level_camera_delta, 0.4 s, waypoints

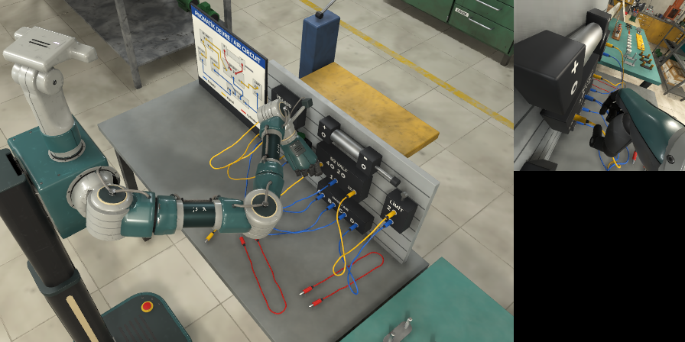R 163 1076 985, 24 94 24, 55 7 -83, 11, tips 17 29 106, 17 66 108, 6 44 72, -10 41 63, -21 40 56. Base. Camera 1277, 0 74 67, 100 0 0

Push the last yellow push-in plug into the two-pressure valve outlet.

R454494472499469498499t500500500i500500500m500500502r500500503l500500502 B500500500
